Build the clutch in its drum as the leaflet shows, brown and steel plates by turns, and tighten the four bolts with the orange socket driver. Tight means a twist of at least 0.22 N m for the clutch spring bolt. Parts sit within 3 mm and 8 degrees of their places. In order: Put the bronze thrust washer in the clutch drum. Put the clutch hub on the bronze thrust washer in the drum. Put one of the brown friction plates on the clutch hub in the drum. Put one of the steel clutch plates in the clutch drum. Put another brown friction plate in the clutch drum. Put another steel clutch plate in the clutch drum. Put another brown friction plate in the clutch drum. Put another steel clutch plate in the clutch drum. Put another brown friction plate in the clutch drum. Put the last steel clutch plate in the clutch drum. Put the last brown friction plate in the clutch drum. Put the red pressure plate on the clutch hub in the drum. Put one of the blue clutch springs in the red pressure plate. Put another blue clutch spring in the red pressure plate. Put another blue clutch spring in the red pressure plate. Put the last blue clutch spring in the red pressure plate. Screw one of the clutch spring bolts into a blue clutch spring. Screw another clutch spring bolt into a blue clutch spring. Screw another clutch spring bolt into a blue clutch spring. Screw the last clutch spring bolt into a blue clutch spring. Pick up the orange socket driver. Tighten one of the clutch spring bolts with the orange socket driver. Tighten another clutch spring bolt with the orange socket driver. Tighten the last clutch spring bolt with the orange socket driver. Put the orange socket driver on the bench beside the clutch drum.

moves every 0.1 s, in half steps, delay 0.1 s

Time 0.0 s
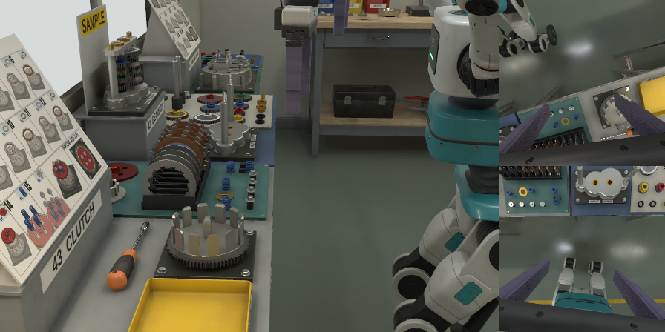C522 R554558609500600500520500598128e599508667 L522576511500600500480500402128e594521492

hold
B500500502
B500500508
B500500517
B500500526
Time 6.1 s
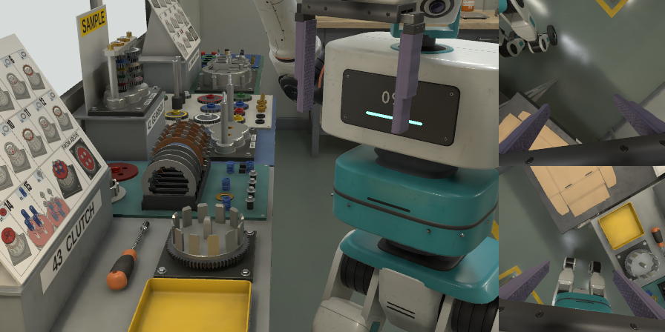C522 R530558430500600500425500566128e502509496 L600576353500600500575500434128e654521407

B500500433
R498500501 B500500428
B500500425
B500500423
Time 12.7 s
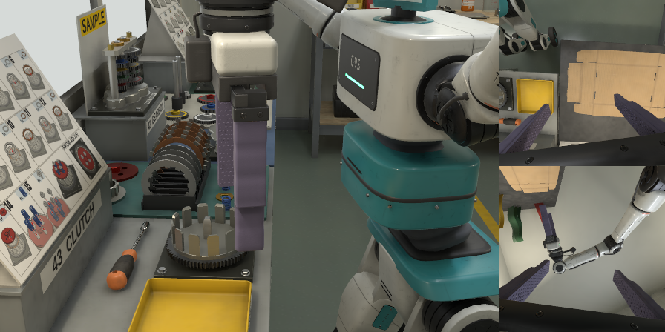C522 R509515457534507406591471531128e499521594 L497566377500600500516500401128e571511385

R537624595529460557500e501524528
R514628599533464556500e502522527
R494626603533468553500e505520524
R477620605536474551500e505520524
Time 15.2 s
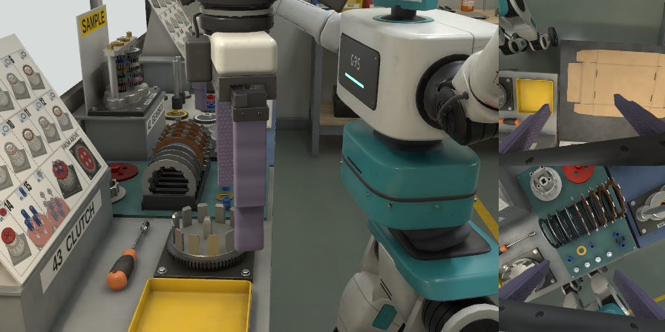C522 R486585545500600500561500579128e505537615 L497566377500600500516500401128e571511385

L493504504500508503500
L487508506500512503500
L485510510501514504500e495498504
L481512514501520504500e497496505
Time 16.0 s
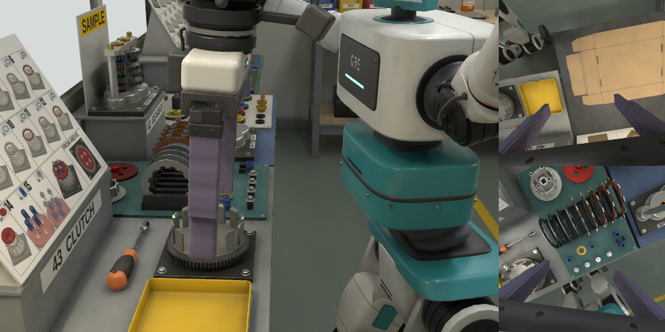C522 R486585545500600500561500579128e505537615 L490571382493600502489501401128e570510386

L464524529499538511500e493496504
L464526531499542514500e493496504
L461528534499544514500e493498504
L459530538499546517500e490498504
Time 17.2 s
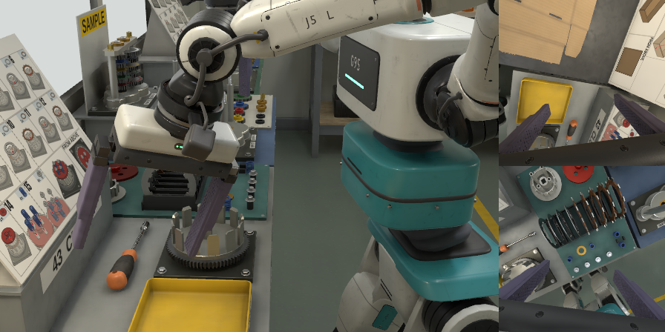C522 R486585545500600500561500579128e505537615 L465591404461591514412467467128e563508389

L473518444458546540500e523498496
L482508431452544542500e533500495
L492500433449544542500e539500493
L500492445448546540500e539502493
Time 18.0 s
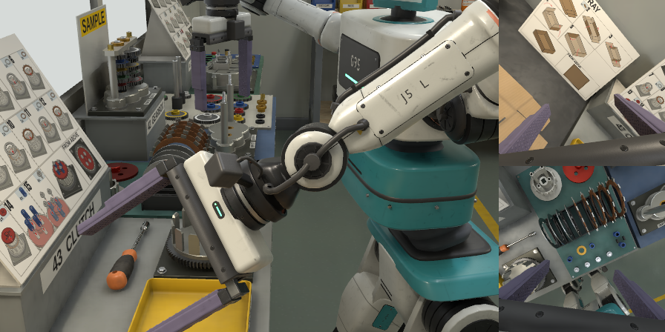C522 R486585545500600500561500579128e505537615 L462591386416555505460434564128e577509386

L511432525480538550500e559544473
L502418527491532550500e556560467
L501412531498530549500e551574464
L504414539501532547500e539582466
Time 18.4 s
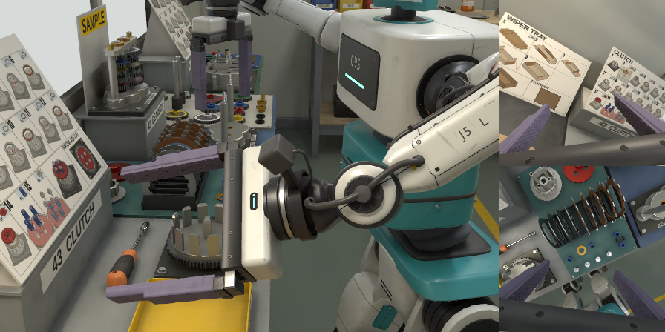C522 R486585545500600500561500579128e505537615 L465575391405522524505438578128e590518381

L511428549500536543500e525586468
L516442561499538538500e513586470
L522456571496540535500e500586473
L526472578492542531500e489582478
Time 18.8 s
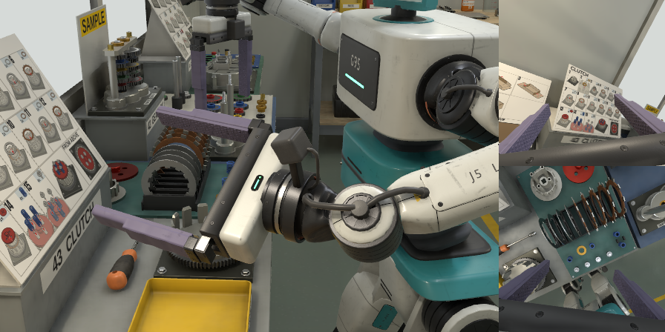C522 R486585545500600500561500579128e505537615 L468560403413492549545446571128e596536373

L528484584488544526500e476580481
L529496589486544523500e466570485
L529510589483544520500e458562489
L529520589480544517500e452560491
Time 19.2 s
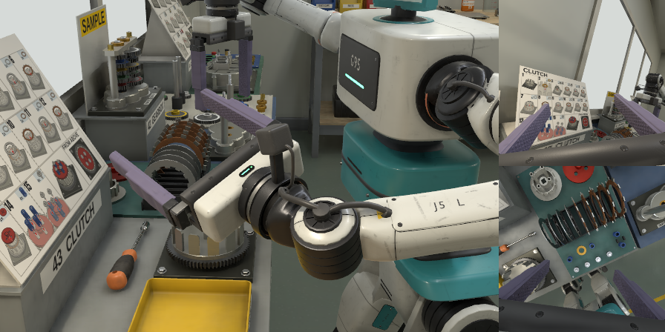C522 R486585545500600500561500579128e505537615 L474558422437483576575464555128e592553369

L528528584475542514500e447550493
L526536578472540511500e444536496
L522542571468538509500
L517546562467534508500
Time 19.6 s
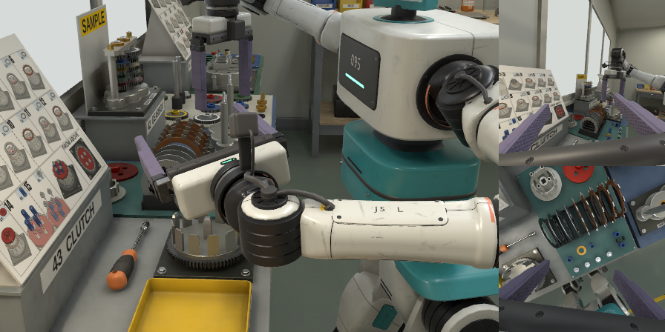C522 R486585545500600500561500579128e505537615 L480565440466495594592481533128e580564368

L515550553466532506500e441514506
L512550545464528505500e438506508
L506548534464524505500e444498509
L500548527463522503500
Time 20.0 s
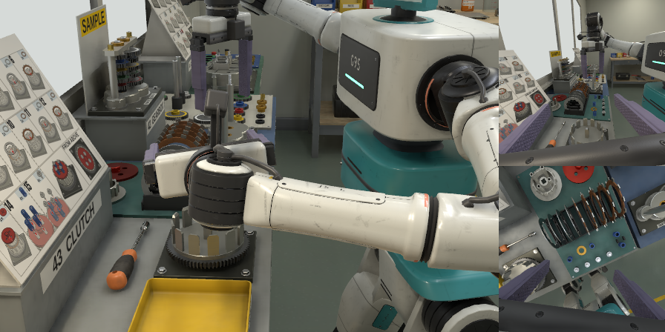C522 R486585545500600500561500579128e505537615 L483575451488519597599491514128e567568370

L496544520463518503500
L492540512466514503500
L491536505467512505500
L490530501469510503500
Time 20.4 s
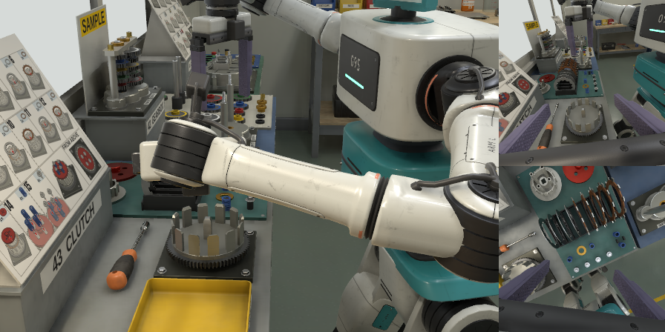C522 R486585545500600500561500579128e505537615 L482585455500544590600496502128e555567372

L487526498470508502500
L486520496474506504500
L488516495479504503500
L490514495481502503500
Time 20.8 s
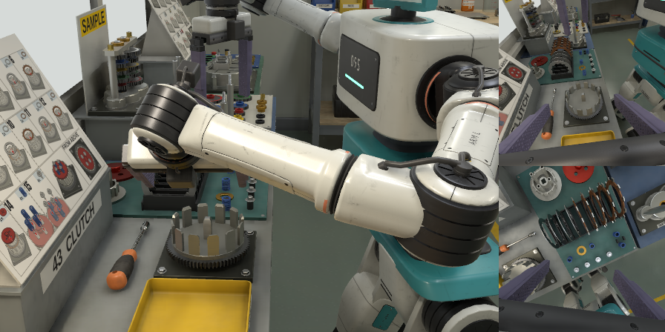C522 R486585545500600500561500579128e505537615 L480590454503562578600499497128e547564375

L490510495484502503500
L492506497489502502500
L495504497493500501500
hold
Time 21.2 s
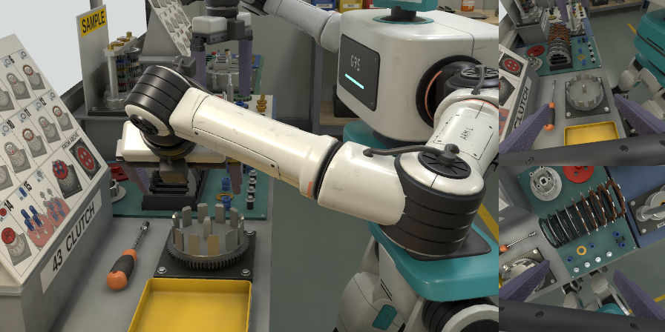C522 R486585545500600500561500579128e505537615 L478592453503570571600500495128e543562377

hold
R500528500500500500460
R500558500500500500460
R499582498500500500460
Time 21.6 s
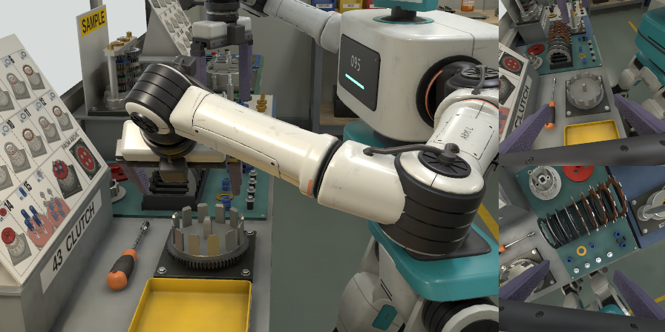C522 R486589545500600500561500579128e505538615 L478592453503570571600500496128e543562377

R499596498
R502604499500500500460e499538511
R502604499498500501460e501536510
R500598500498500501468
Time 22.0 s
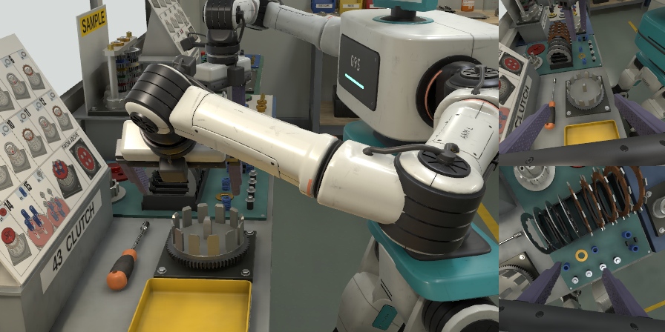C522 R486610544500600501561499579071e504547617 L478592453503570571600500496128e543562377

R500588500
R500568500
R500548500
R500524500
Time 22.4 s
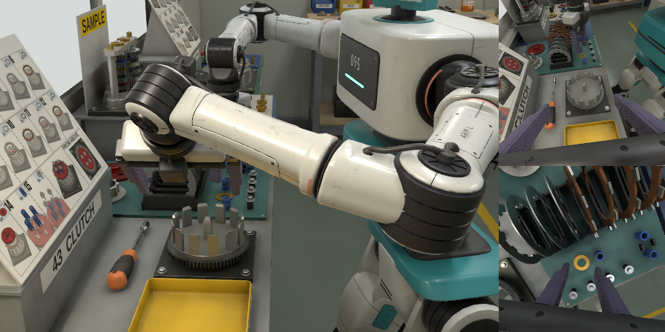C522 R486628544500600500561500579050e503555617 L478592453503570571600500496128e543562377

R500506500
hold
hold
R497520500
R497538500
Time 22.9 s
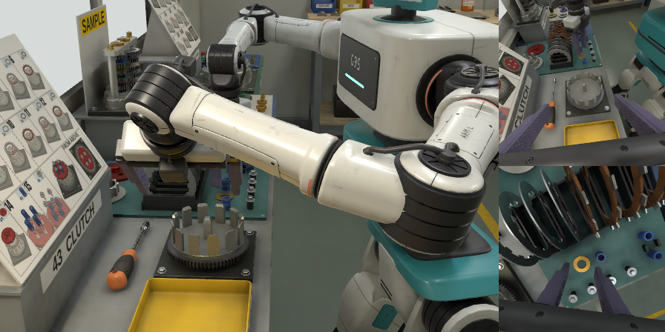C522 R486630544500600500561500579050e503556617 L478592453503570571600500496128e543562377

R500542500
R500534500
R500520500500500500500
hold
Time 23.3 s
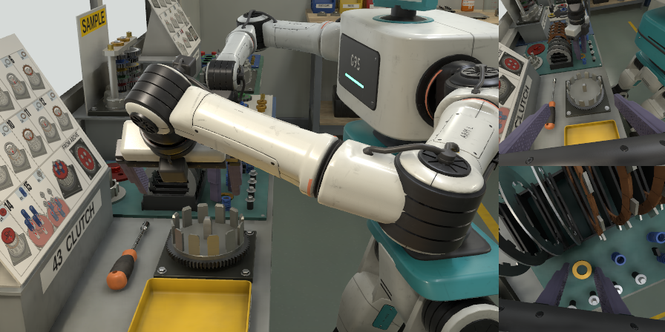C522 R486639544500600500561500579050e503560617 L478592453503570571600500496128e543562377

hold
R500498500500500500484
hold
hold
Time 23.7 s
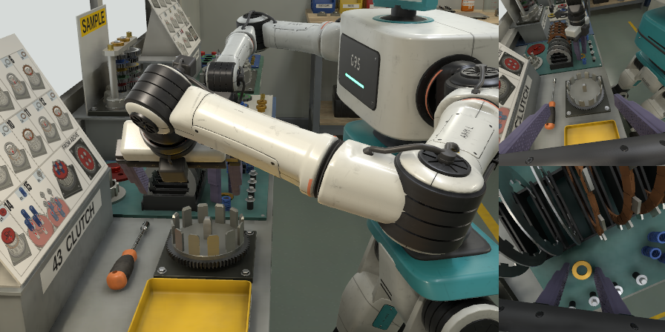C522 R486639544500600500561500579049e503560617 L478592453503570571600500496128e543562377

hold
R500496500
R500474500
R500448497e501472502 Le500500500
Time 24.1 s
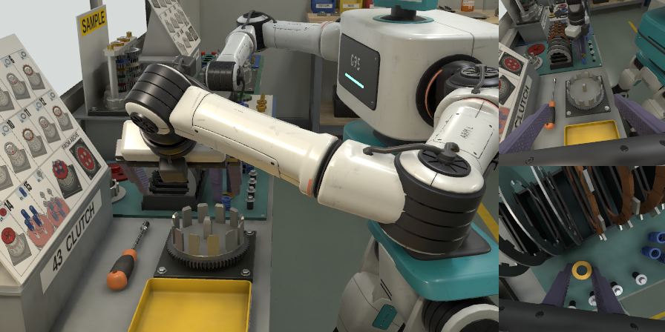C522 R486638544500600500561500579039e503560617 L478592453503570571600500496128e543562377

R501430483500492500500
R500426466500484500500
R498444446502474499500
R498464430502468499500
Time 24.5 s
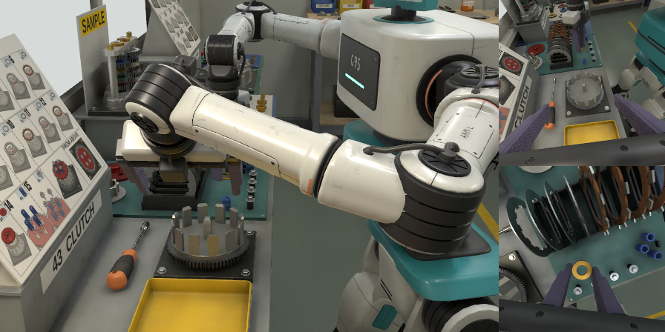C522 R486623539500600500554500584039e501553614 L478592453503570571600500496128e543562377

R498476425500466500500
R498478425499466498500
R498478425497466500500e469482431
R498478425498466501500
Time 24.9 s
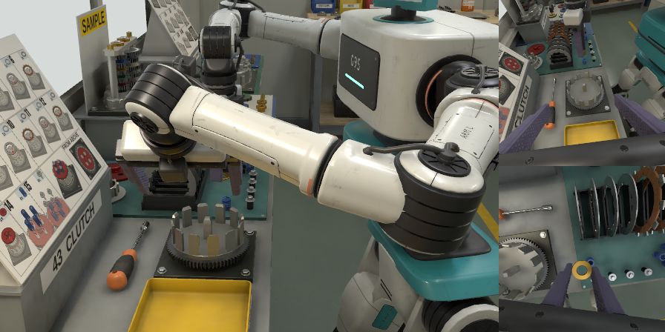C522 R485617523501600500531499595039e491550599 L478592453503570571600500496128e543562377

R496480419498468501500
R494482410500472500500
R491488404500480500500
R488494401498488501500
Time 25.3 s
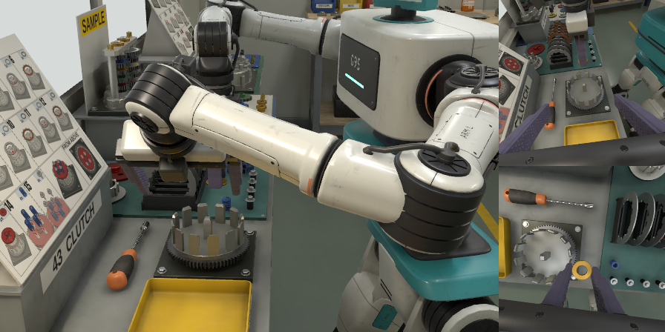C522 R484613504501600501508499600039e485547581 L478592453503570571600500496128e543562377

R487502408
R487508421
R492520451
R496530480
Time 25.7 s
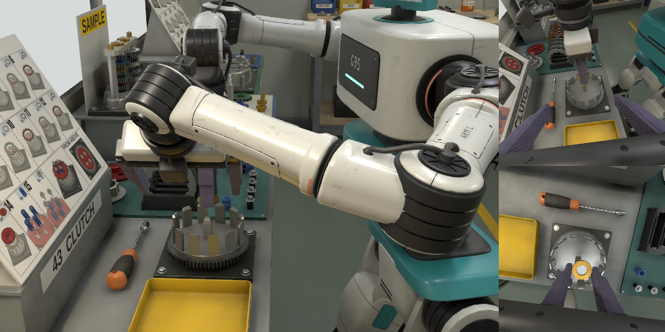C522 R482614485501600501504499600039e484547561 L478592453503570571600500496128e543562377

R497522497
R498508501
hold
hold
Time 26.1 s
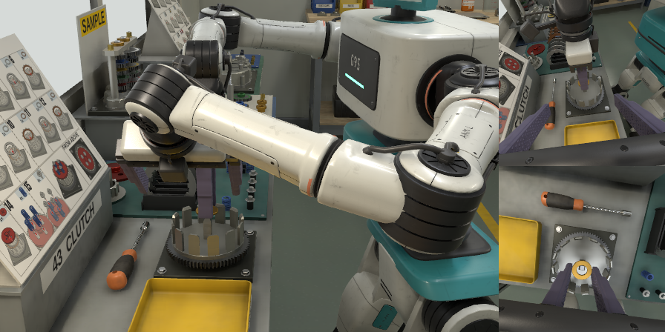C522 R481618484500600500505500600039e484550559 L478592453503570571600500496128e543562377

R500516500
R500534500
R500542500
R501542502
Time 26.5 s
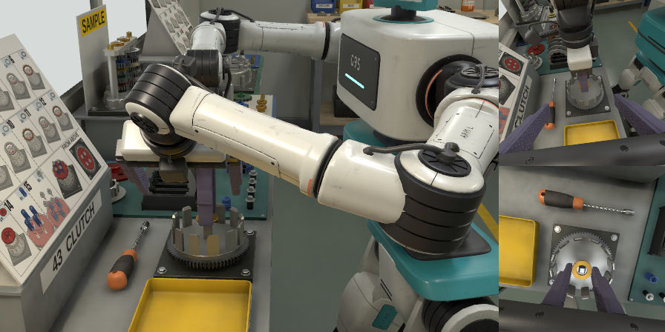C522 R481623484500600500505500600039e483551559 L478592453503570571600500496128e543562377

R500538500
R500534500500500500510
R500520500
hold
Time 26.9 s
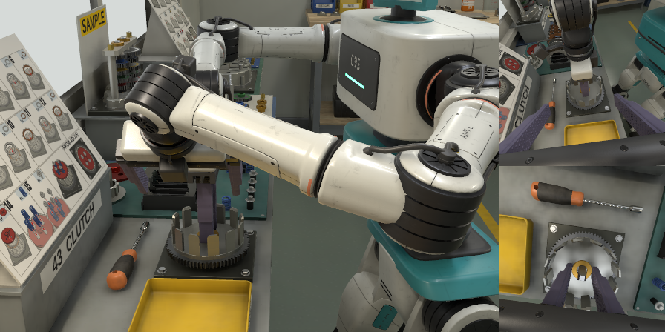C522 R481630484500600500505500600039e483556559 L478592453503570571600500496128e543562377

hold
R500496500
R500474500
R500448500e503464503
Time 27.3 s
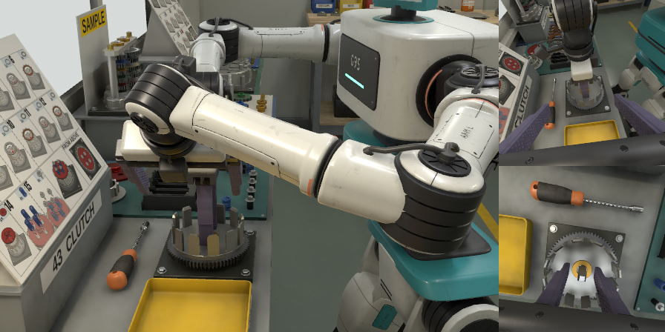C522 R481630484500600500505500600049e483556559 L478592453503570571600500496128e543562377

R498424501e504454505 Le498494501
R497412508500500500540
R485420532500500500540
R472440559500500500540 L500502500
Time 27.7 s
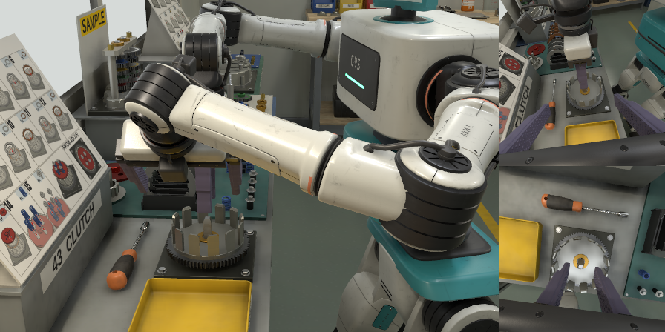C522 R480613486500600500505500600049e484548560 L478592453503570571600500496128e543561377

R461460577500500500537
R457476585502500499500
R454482585
R449484584
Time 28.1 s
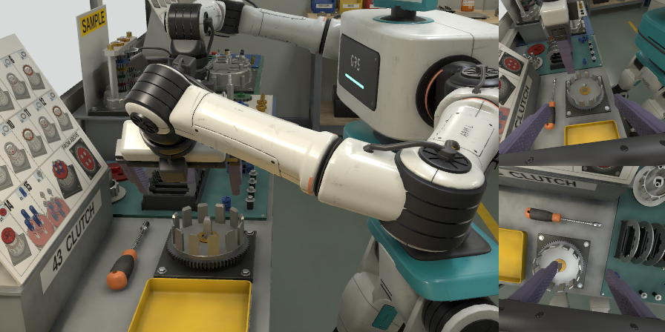C522 R472605503500600500505500600096e485544575 L477592453503570571600500496128e543561377

R441490578
R433494572500502500500
R426498567500504500500
R423500564
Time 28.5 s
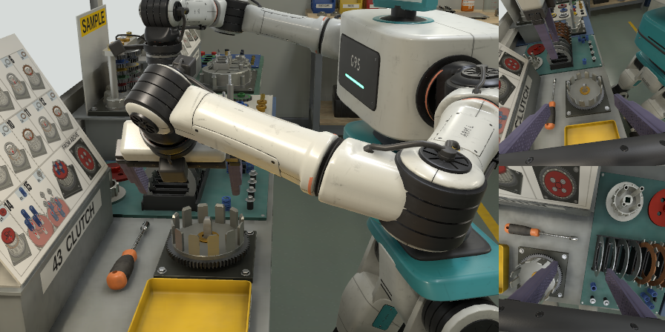C522 R458602520501600499506501600096e487545588 L477592453503570571600500496128e543561377

R423502564503502500500
R423502564501504502500
R422500563
R421502561501502502500
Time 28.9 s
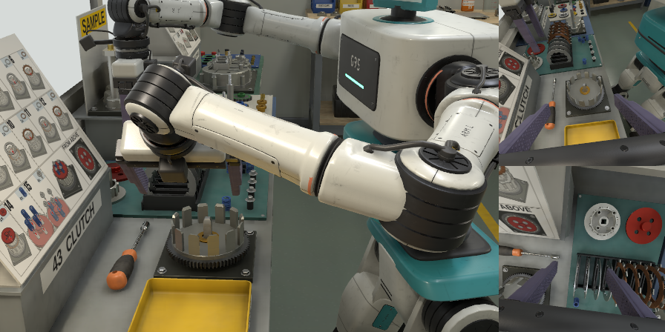C522 R441603534501600499508501600096e488547591 L477592453503570571600500496128e543561377

R422516554501502502500
R425534544501502502500
R434550528
R445560510
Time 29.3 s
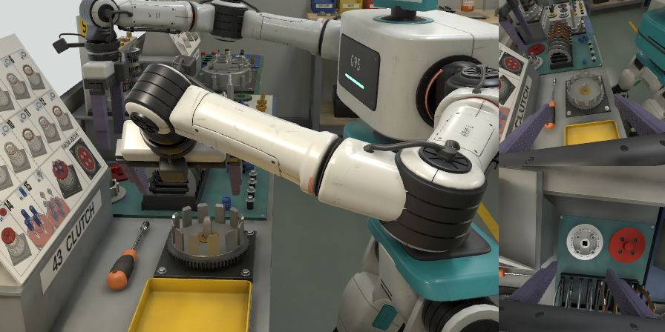C522 R425608546502600499509500600096e487549588 L477592453503570571600500496128e543561377

R462554502
R475540498
R486520496
hold
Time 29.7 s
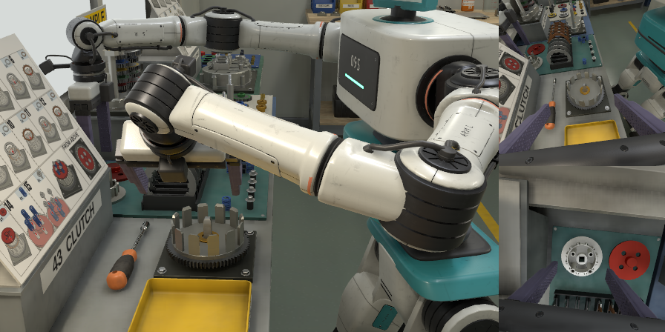C522 R418618547501600500509500600096e484554580 L477592453503570571600500496128e543561377

R499500498
hold
R500502500
R500514500500494500500
R497530500500486500500
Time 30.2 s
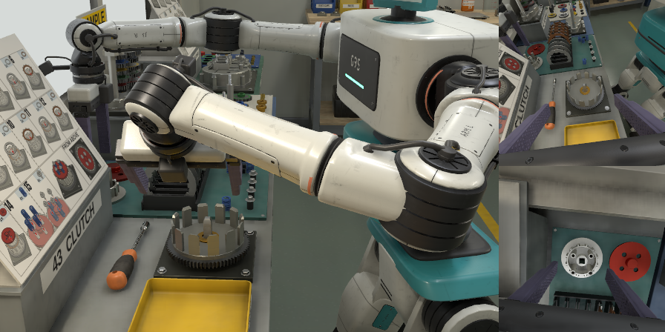C522 R417618546500600500509500600096e484554579 L477592453503570571600500496128e543561377

R494540500500484500500
R497546500500486500500
R500546500500492500500
R498544501498496501500
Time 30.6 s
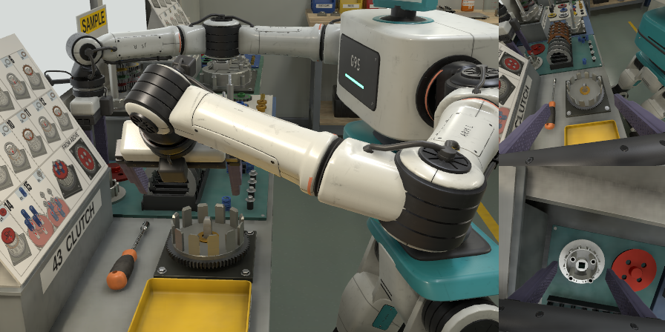C522 R417626546501600500499500600096e484558579 L477592453503570571600500496128e543561377

R497538500
R500530500
R502518499
hold
